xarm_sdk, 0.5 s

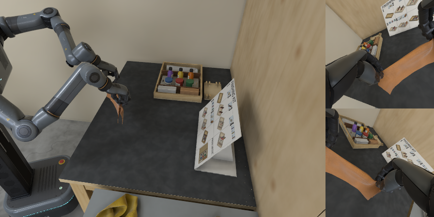R 640 -285 1037, -1 4 -100, 100 8 -1, 0, tips 17 43 122, 24 57 124, 6 55 124, -14 43 56. L 622 -98 1037, 1 -4 -100, -100 -7 0, 0, tips 18 -44 121, 25 -58 124, 6 -57 124, -14 -43 56. Base. Camera 571 -1112 1679, 25 73 -64, 95 -31 1
right.set_servo_cartesian([640.0, -284.5, 1037.4, -179.7, -2.2, 94.6])
right.set_gripper_position(0)
right.move_thumb(16.8, 43.1, 121.9)
right.move_index(24.4, 57.1, 124.3)
right.move_middle(5.6, 55.2, 124.0)
right.move_ring(-13.6, 42.8, 56.1)
left.set_servo_cartesian([622.3, -97.6, 1037.0, -179.8, -2.4, -85.8])
left.set_gripper_position(0)
left.move_thumb(17.8, -44.3, 120.7)
left.move_index(24.5, -58.3, 124.2)
left.move_middle(5.6, -56.5, 123.7)
left.move_ring(-13.6, -42.8, 56.1)
base.move(0.0, 0.0, 0.0)

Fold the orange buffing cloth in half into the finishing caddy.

right.set_servo_cartesian([647.2, -291.9, 1056.1, -179.6, -2.2, 104.5])
right.move_thumb(20.0, 66.3, 110.8)
right.move_index(23.5, 44.5, 118.5)
right.move_middle(5.6, 42.8, 117.7)
right.move_ring(-13.4, 42.6, 56.2)
left.set_servo_cartesian([597.9, -111.0, 1055.2, -180.1, -2.2, -76.1])
left.move_thumb(20.0, -63.4, 111.5)
left.move_index(23.5, -45.5, 119.1)
left.move_middle(5.6, -45.4, 118.2)
left.move_ring(-13.5, -42.9, 56.0)
